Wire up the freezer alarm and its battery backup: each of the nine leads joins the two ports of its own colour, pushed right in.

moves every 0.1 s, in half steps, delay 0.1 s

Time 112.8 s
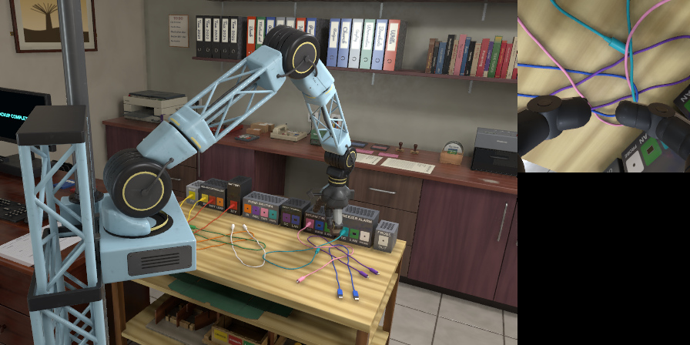C517 R572659602499600507494493600020t500477658i530624657m500520660r470624657e521505538

R545498452496556499500
R547498458498556499500
R552500461498556501500
R553502467498556501500
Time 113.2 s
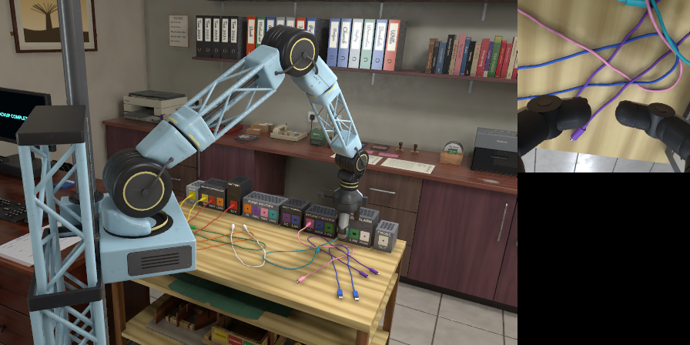C517 R583659591501600504539495592020t500477658i530624657m500520660r470624657e521505538

R554506469496558501500
R554510469496558501500
R551514467498556501500
R549518466498554501500
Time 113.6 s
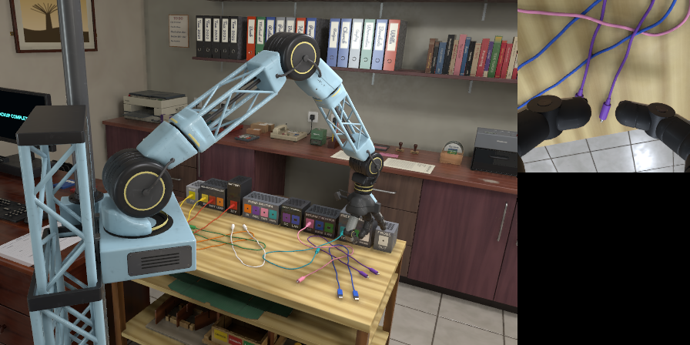C517 R592660585501600502570498572020t500477658i530624657m500520660r470624657e522508541

R540524466498552501500
R533530470499546502500
R526532474500540500500
R519530480500530500500
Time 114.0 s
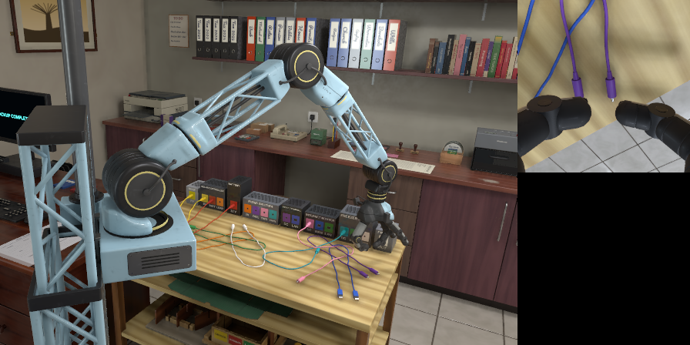C517 R602666577500600500593500538020t500477658i530624657m500520660r470624657e527516543

R511526487500522500500
R506516492500512500500
hold
hold
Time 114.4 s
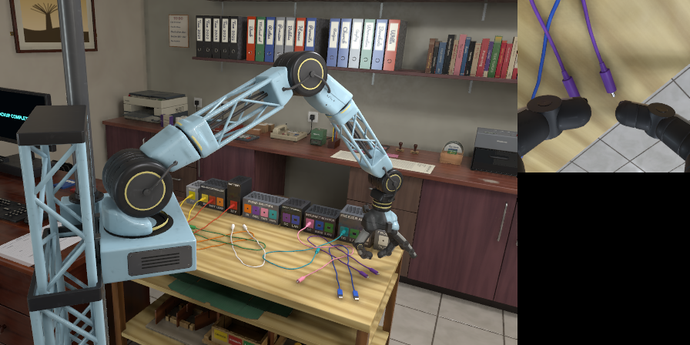C517 R604670575500600500597500524020t500477658i530624657m500520660r470624657e528519544

hold
R496514509499502498500t500501500m500499500
R492530517501504496500
R490546524500504494500
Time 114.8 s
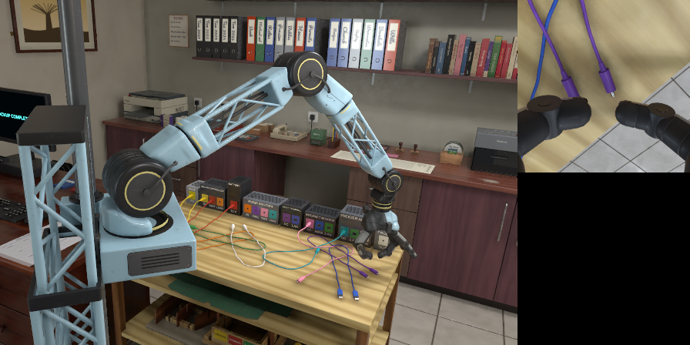C517 R604672576501600500597499523019t500477658i530624657m500520660r470624657e528521545

R491550521500504494500
R494548516501504496500
R495542512
R499530504
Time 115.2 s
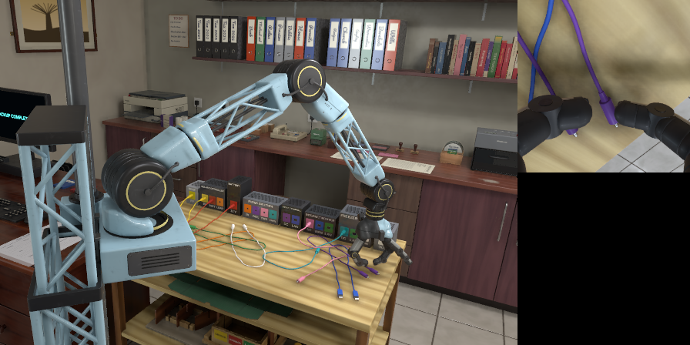C517 R602681579504600500598496521018t500478658i530624657m500519660r470624657e528525549

R499520502
R500510500
hold
R500504500
